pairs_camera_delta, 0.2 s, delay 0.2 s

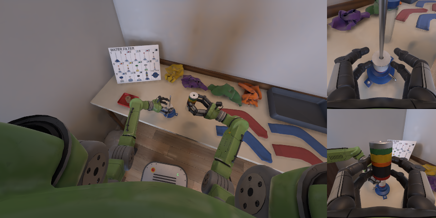R 167 -41 637, -82 -48 30, 57 -70 43, 40, tips 18 -28 146, 18 28 146, -18 28 146, -18 -28 146. L 42 -21 823, 81 1 58, 34 80 -49, 55, tips 18 36 147, 18 -36 146, -18 -30 145, -18 31 146. Base. Camera 786, 0 -52 -85

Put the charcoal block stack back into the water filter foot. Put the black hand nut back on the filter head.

R: position x=-6 y=-4 z=+2 grip=-15 thumb thumb_x=+0 thumb_y=+8 thumb_z=-2 index index_x=+0 index_y=-12 index_z=-3 middle middle_x=+0 middle_y=-11 middle_z=-2 ring ring_x=+0 ring_y=+11 ring_z=-2 | L: position x=-57 y=+0 z=-8 rotation rx=-1.1 ry=+4.4 rz=+9.4 grip=+1 thumb thumb_x=+0 thumb_y=+0 thumb_z=+0 index index_x=+0 index_y=+0 index_z=+0 middle middle_x=+0 middle_y=-5 middle_z=+1 ring ring_x=+0 ring_y=+4 ring_z=+1 | base forward=+0 left=+0 turn_left=+0.0
